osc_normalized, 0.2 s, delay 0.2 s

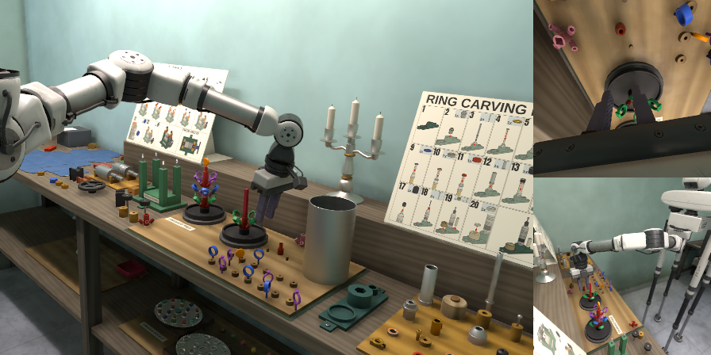R 809 -131 83, 1 22 -97, -100 8 1, 29. Camera -34 -705 461, 80 54 -27, 58 -81 7

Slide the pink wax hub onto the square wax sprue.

[-0.001, -0.004, 0.003, 0.000, 0.000, 0.000, 0.48]
